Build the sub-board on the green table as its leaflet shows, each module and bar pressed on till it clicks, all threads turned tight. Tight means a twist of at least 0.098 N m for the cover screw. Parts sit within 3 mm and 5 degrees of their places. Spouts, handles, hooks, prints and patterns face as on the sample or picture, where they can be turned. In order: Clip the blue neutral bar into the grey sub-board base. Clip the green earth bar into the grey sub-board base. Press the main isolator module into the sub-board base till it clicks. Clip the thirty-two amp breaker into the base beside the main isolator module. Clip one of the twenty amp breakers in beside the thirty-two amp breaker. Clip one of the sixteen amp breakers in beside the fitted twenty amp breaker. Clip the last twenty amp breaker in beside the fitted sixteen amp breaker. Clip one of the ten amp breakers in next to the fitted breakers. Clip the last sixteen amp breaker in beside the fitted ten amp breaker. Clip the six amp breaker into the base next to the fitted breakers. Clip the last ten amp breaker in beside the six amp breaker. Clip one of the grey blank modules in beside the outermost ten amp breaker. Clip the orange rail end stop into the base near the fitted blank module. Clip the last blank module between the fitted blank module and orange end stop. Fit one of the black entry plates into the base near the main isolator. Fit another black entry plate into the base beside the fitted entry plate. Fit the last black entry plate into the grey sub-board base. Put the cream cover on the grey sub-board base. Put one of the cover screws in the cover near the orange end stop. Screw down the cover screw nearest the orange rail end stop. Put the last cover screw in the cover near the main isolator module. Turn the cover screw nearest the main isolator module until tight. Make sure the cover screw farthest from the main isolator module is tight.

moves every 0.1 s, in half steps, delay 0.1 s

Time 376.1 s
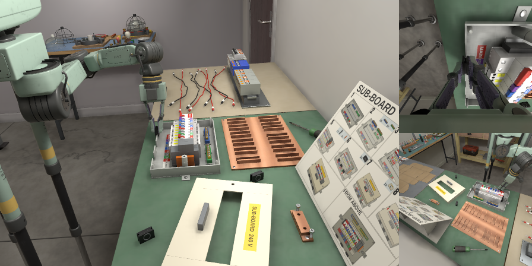C527 R457618493500598479600500501012e382576552

hold
R501502502
R500510500
R500518500
R500522500e497506500
R500520500e496504501
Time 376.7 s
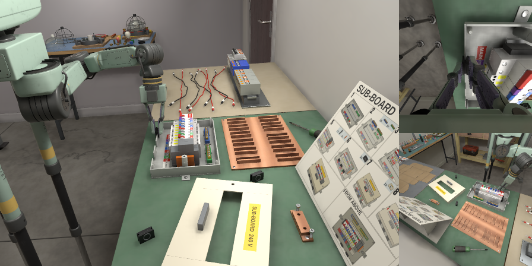C527 R457620493500598479600500502012e382577552

R500512500
hold
hold
R500502500500500500514
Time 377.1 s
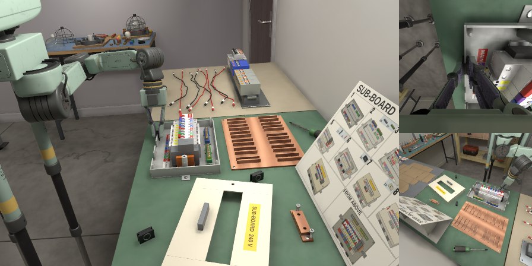C527 R457622493500598479600500502012e381578552

hold
hold
hold
hold
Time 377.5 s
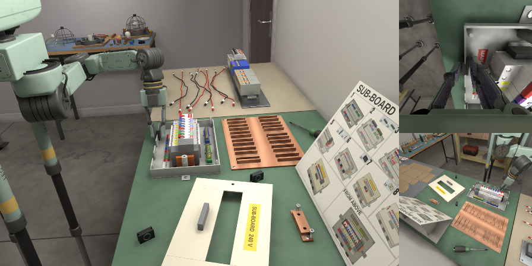C527 R457622493500598479600500502026e381578552

hold
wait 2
R500484500
R502462499500500500503
R511430491500504500500
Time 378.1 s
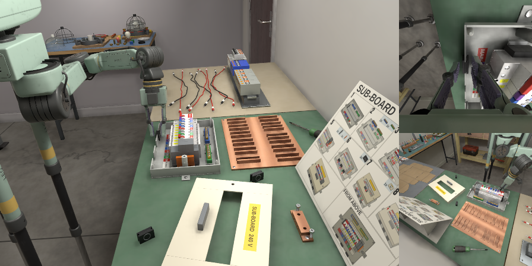C527 R458619492501598479600500502026e382576552

R523408480501510502500e553440497
R545410461504520502500e590430491
R568426441506530500500e625434479
R585460424506538498500e641452467
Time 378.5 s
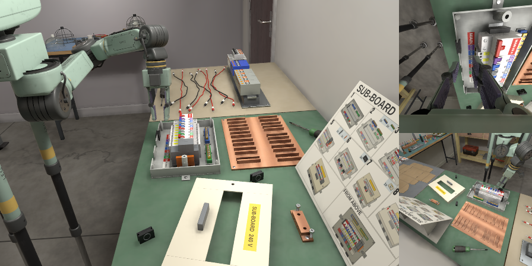C527 R466601485497598482599501488029e399563550

R594490416506542498500
R598506412507544496500
R597512413507544496500e636490434
R598514412506544495500e627492424
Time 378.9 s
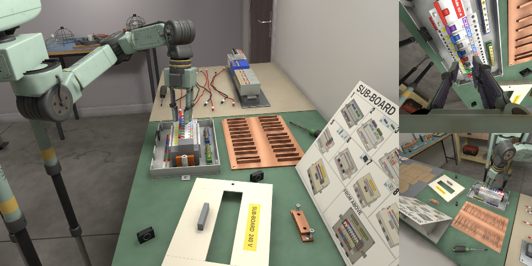C527 R486600467494599488591501458029e429559539

R597516413506544495500e616492414
R598516415508544493500e605498411
R599518413506544492500e597502405
R598520415505544490500e585504402
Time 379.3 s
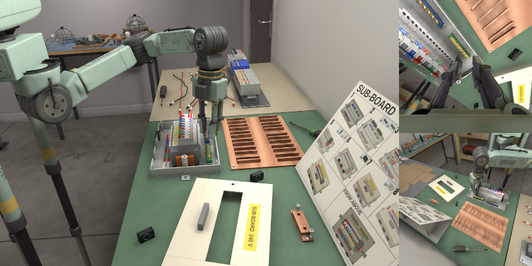C527 R506603449494600495573501432029e452558520

R598524415505544490500e576512399
R596530416503542492500e567512397
R586536425503538492500
R566542442503530492500
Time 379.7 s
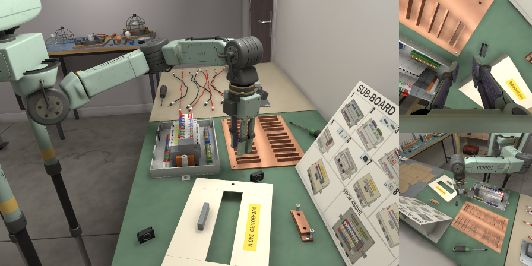C527 R526609432497600499550501413029e467560498

R542544463502518493500
R522536483499510496500
R509526495
R501512502
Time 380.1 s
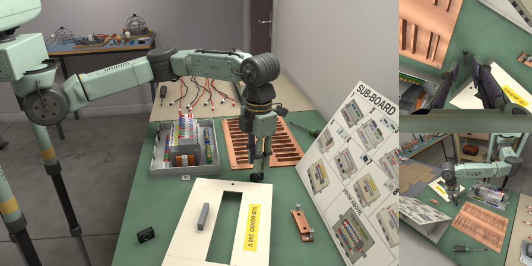C527 R531616427499600500542500409029e470565492

hold
hold
hold
R501510502
R501520502502502499500
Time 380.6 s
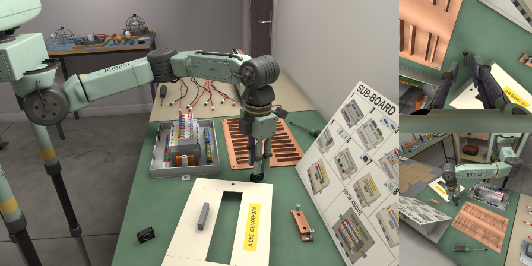C527 R531616427500600500542500409029e470565493

R500532503
R498538501e500514506
R501532502e501510502
R502520499
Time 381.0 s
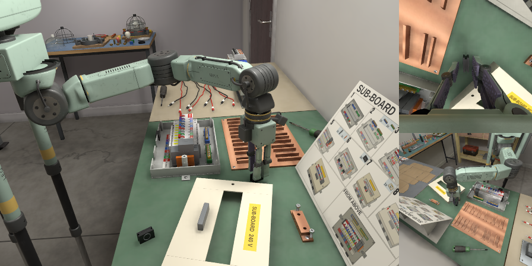C527 R531623427500600500541500409029e470568494

hold
R498504501
hold
R500500500500500500471
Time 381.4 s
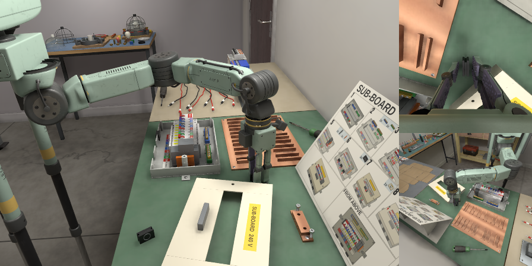C527 R531625427501600500541500409029e470569494

hold
hold
hold
hold
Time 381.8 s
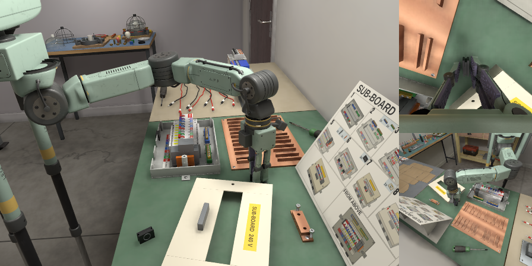C527 R531625427501600500541500409015e470569494

hold
hold
hold
hold
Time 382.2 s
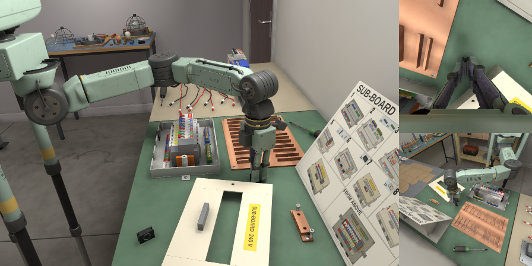C527 R531625427501600500541500409012e470569494

hold
hold
hold
R495484504
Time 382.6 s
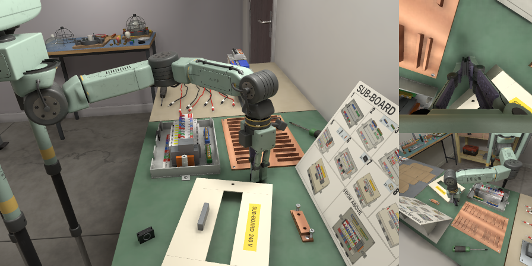C527 R531625427501600500541500409012e470569494

R487464509498494501500
R463442524498482501500
R436432540500470503500e468460557
R411434556498460504500e452456579
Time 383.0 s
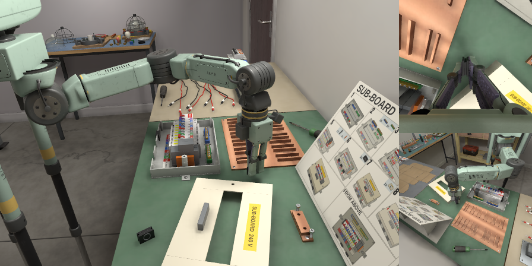C527 R526616430500600500549500413012e466563501

R401446563497456505500e442468588
R393454569497452505500e431478595
R390460569497450508500e423478591
R389466570495448507500e413476586
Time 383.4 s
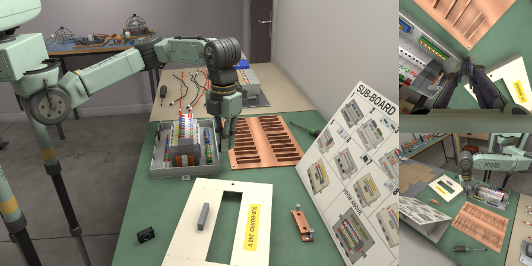C527 R505605444499600497574499433012e452557520

R389472570497448505500e404482584
R386476573497448505500e394488582
R387482572497450505500e386494576
R389494570495450504500e375502569
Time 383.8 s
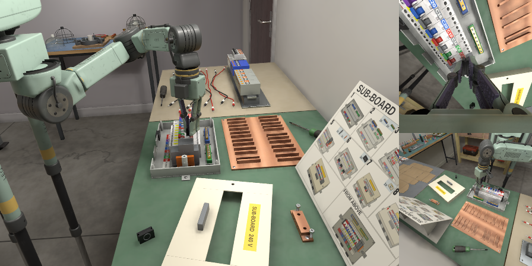C527 R482599458499600494593499464012e430554537

R390510569495450504500e364510563
R405536559495456504500e376524550
R427558545497466503500e401538536
R457568527497480503500e436536521
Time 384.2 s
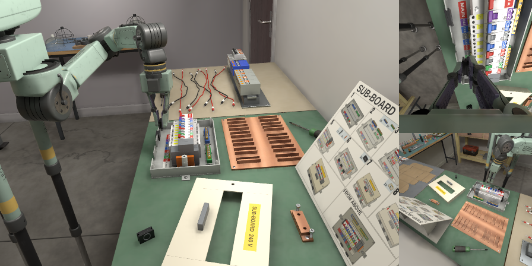C527 R461604471500600490600499496012e404560548

R484556509e475530511
R496538501501498502500e498518504
R500518500e501506502
hold
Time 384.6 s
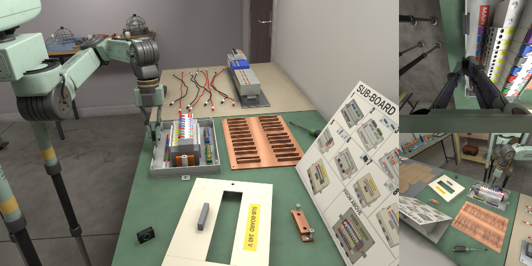C527 R458614474500599490600500502012e401563550

hold
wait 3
R502500499
hold
hold
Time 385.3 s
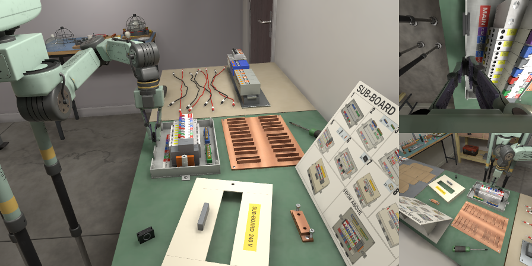C527 R458614473500599490600500502012e401563550

hold
R500504500
R502510499
R502514499
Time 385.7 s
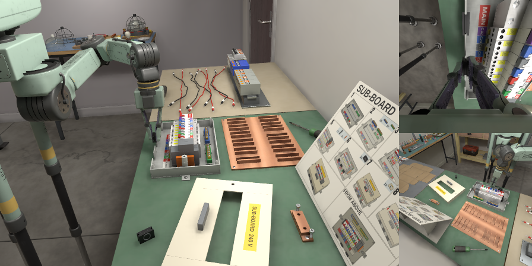C527 R458615473500599490600500502012e402564550

R500512500
R498508504
R500504506504500499500
R500504503513500499500
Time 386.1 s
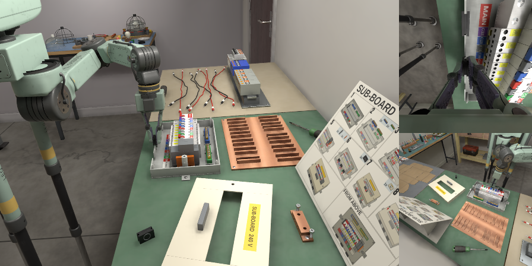C527 R458617474500600491600500502012e401565550

R500504500518500500500
R500506500514500501500
R502506499
R502504499503500500500
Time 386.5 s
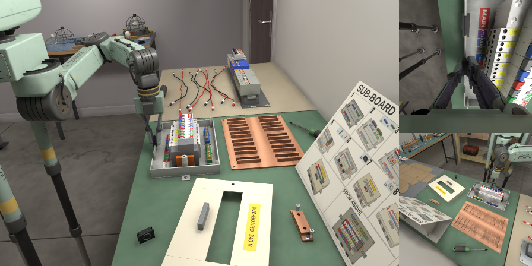C527 R458618473500600499600500502012e406560548

hold
hold
R500510500
R500520500
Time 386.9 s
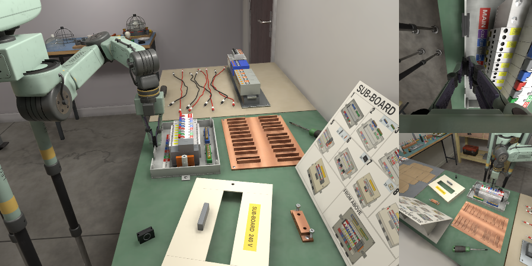C527 R458619473500600500600500502012e407560548

R500524500e500508503
R500520500e500502500
R500512500
hold
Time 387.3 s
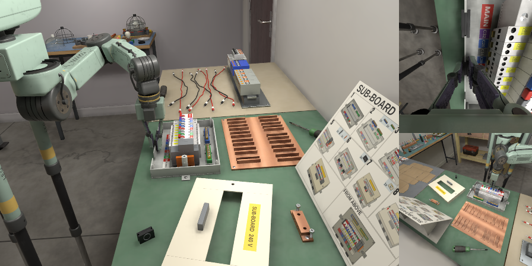C527 R458623473500600500600500502012e407561548

hold
R500502500500500500514
hold
hold
hold
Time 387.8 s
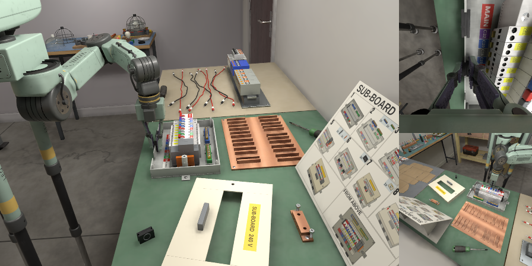C527 R458623473500600500600500502018e407562548

hold
hold
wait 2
R500482497
R501464492500502500503
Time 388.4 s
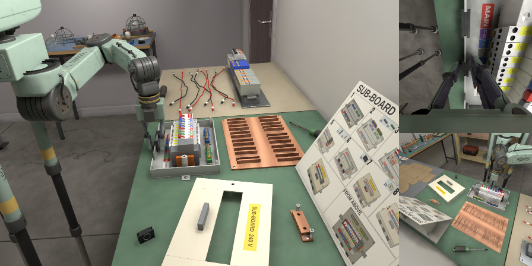C527 R458623473500600500600500502026e407561548

R502440469500510500500
R504428441500520500500e559458473
R506442407500528500500e592454457
R507466383500536500500e619460436
